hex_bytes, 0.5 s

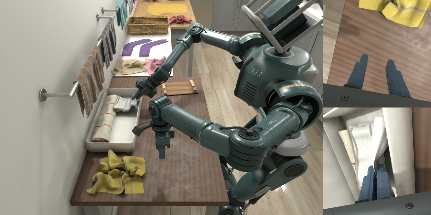R -158 754 1075, -71 71 0, 71 71 0, 3. L -11 676 616, 0 100 -1, -14 1 99, 32. Base. Camera 819, -1 61 80, 100 2 0

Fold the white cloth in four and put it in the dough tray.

8007C47F68297F480DDAB800800800800800800B61800800800
